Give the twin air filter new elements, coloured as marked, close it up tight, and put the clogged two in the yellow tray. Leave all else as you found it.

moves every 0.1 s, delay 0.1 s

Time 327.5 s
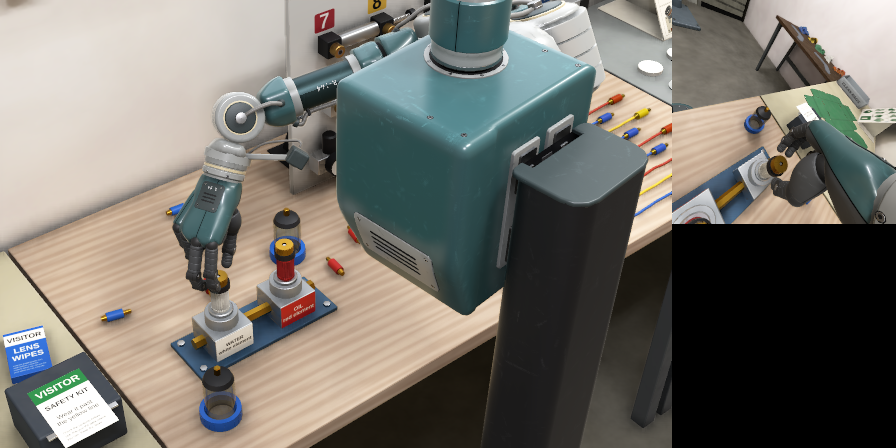C539 R453743528500600500458500409043t513519624i524577625m506577625r490541559l478540553e537677574

R515483535500475500500m500509500r500499505l501499504
R520491548500465500500t501494500i500503500r500500502l500500504
R523499554500457499500r500500502l500500502
R523502554500454499500
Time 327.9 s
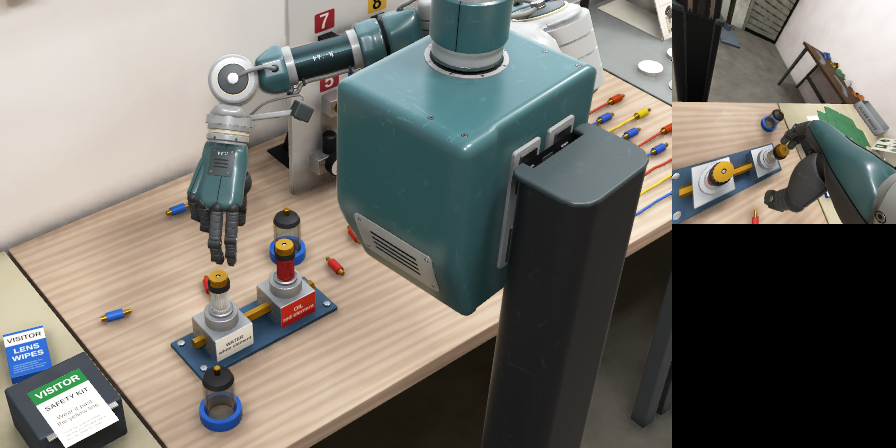C539 R459737541499600500489500401072t515503624i523590625m506591626r490540565l479539558e537673576

R522505550500455499500
R521507547500458499500
R520509543500463499500
R518511539501468499500
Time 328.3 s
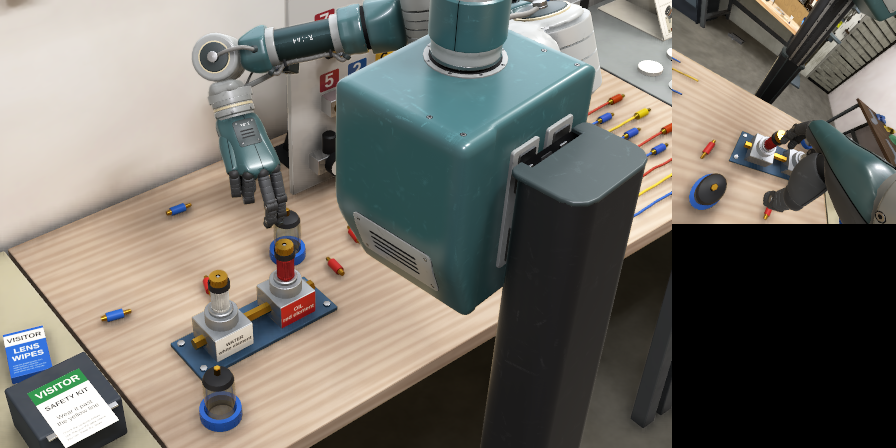C539 R468739562499600499549500413073t515502624i524591625m506591626r490540566l479539559e530669576

R514513532501475500500
R511515525501481500500
R508516515501488499500
R504516507501493499500
